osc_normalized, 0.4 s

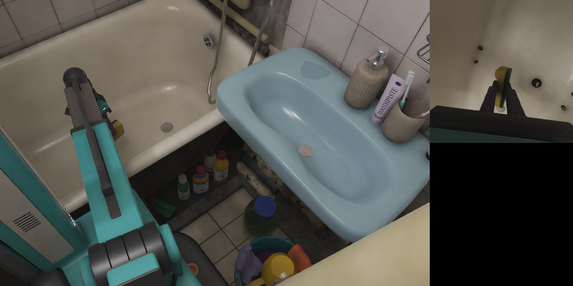R 236 620 235, 13 -22 -97, -27 93 -25, 21. Camera 40 -263 1379, 35 44 -83, 80 -60 2

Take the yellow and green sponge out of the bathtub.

[0.358, -0.252, 0.413, 0.102, 0.012, -0.077, 0.72]
